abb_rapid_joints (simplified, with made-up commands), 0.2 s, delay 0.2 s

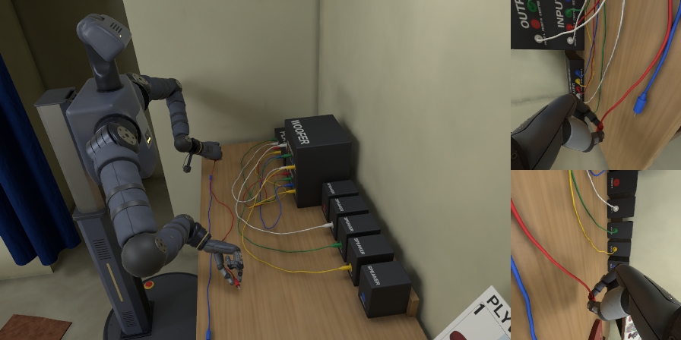R joints 35 67 -100 130 -22 -92 63, 336 -360 47, 16 -70 -69, 98 22 0, 1, tips 14 36 125, 16 58 126, 6 44 66, -10 40 59, -21 40 53. L joints 48 66 -111 135 -13 -97 62, 327 350 64, 10 72 -68, -97 22 8, 1, tips 14 -35 124, 16 -59 125, 7 -44 67, -10 -40 59, -21 -40 53. Torso joints 724. Base. Camera 335 -1157 915, 10 84 -53, 98 -16 -7
T_ROB_R: MoveAbsJ [35.1,67.3,-99.8,130.3,-21.7,-91.9,63.5], v10, fine, tool0;
T_ROB_R: g_MoveTo 0.6;
T_ROB_R: Set_thumb [14.2,35.7,124.9];
T_ROB_R: Set_index [16.4,58.5,125.9];
T_ROB_R: Set_middle [6.3,44.1,65.6];
T_ROB_R: Set_ring [-9.5,40.5,58.7];
T_ROB_R: Set_little [-21.3,40.3,53.0];
T_ROB_L: MoveAbsJ [48.0,65.5,-111.1,134.5,-13.5,-97.4,62.3], v10, fine, tool0;
T_ROB_L: g_MoveTo 1.0;
T_ROB_L: Set_thumb [14.1,-35.4,124.4];
T_ROB_L: Set_index [15.7,-58.7,125.5];
T_ROB_L: Set_middle [6.7,-44.0,66.9];
T_ROB_L: Set_ring [-9.7,-39.8,59.0];
T_ROB_L: Set_little [-21.2,-39.6,53.4];
Set_torso [723.9];
Set_base [0.0,0.0,0.0];

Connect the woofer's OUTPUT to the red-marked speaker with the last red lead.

T_ROB_R: MoveAbsJ [43.0,61.8,-100.0,131.1,-18.4,-85.6,48.4], v300, fine, tool0;
T_ROB_R: g_MoveTo 0.0;
T_ROB_R: Set_thumb [15.8,45.2,122.2];
T_ROB_R: Set_index [16.6,49.6,123.0];
T_ROB_R: Set_middle [6.3,44.1,64.5];
T_ROB_R: Set_ring [-10.5,41.7,57.5];
T_ROB_R: Set_little [-21.2,40.8,52.4];
T_ROB_L: MoveAbsJ [58.7,65.3,-110.4,141.6,-4.8,-93.6,42.2], v300, fine, tool0;
T_ROB_L: g_MoveTo 0.0;
T_ROB_L: Set_thumb [15.3,-42.5,122.5];
T_ROB_L: Set_index [16.4,-52.1,123.6];
T_ROB_L: Set_middle [6.6,-44.0,65.3];
T_ROB_L: Set_ring [-9.6,-42.0,57.7];
T_ROB_L: Set_little [-21.1,-40.5,52.4];
